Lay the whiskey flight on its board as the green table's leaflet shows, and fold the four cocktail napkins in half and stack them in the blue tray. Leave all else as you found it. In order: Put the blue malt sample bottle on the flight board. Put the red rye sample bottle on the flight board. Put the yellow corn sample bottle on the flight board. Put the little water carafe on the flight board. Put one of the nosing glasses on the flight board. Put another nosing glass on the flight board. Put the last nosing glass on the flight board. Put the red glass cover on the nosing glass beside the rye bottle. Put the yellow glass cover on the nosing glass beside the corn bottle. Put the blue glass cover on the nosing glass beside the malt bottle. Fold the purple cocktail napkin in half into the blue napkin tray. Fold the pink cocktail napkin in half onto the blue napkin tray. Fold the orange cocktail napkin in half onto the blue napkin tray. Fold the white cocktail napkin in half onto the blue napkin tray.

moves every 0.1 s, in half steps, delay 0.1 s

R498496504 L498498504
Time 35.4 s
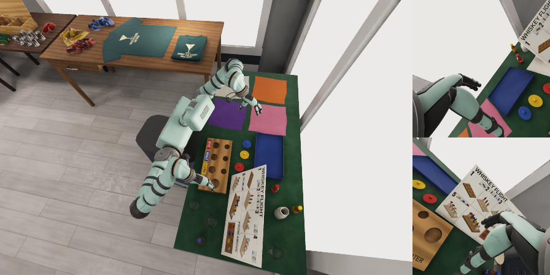C561 R488723312500600500593500464081t513490603i518589604m503590605e415720286 L549696398500600500407500536081t513510603i518411604m503410605e532686473

R499498502 L498496504
R499498502 L497492503
Re495490502 L497488503e493488501
Re488482503 L497484503e491480505
Re485480505 L496478505e491478505
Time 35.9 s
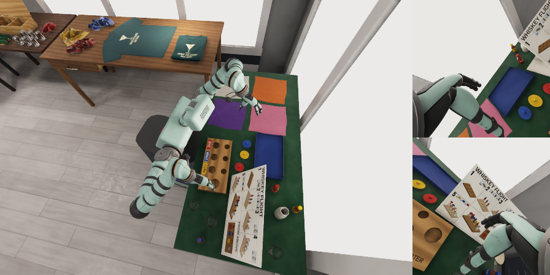C561 R488723312500600500593500464081t513490603i518589604m503590605e413718286 L549694398500600500407500536081t513510603i518411604m503410605e530683473

R498498504e485478505 L496478505498500499500e492478503
Re482474506 L498476504e492474503
Re480470507 L499474502e492470503
Re480466507 L497470503e490466502
